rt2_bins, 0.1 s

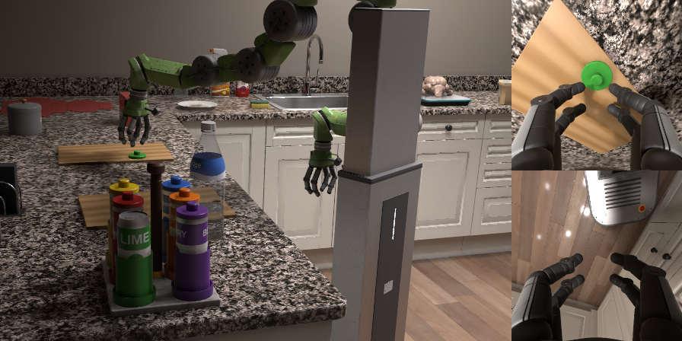R 247 -201 808, 0 0 -100, 12 99 0, 40, tips 18 -28 147, 18 28 146, -18 28 146, -18 -28 146. L 696 273 977, 13 5 -99, -27 96 1, 34, tips 18 25 146, 18 -25 147, -18 -24 146, -18 25 147. Base. Camera -1077 1573 1471, 65 -71 -26, -73 -68 3

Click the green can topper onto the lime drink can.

0 128 128 128 128 128 128 174 128 128 128 128 128 128 128 128 128 128 128 128 128 128 128 128 128 128 186 128 128 128 128 128 128 128 128 128 128 128 128 128 128 128
